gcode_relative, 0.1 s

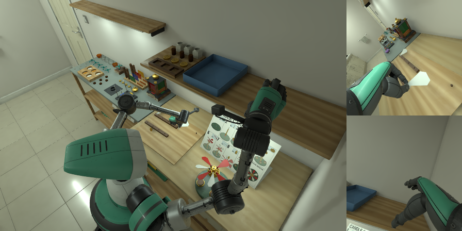R 466 -303 711, 63 44 -64, 73 -5 68, 96, tips 15 -12 123, 21 106 124, 4 106 125, -13 107 122, -28 104 102. L 539 199 152, 6 5 -100, -17 -98 -6, 0, tips 15 -38 124, 17 -53 125, 6 -44 67, -10 -41 59, -22 -40 54. Base. Camera -23 -514 1133, 43 58 -70, 75 -66 -9

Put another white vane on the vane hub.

T2 G91 G1 X-4.5 Y-26.1 Z8.7 A-0.1 B-0.3 C-2.2 S0.0
T2 M100 (ring) 0.1 -0.8 -1.1
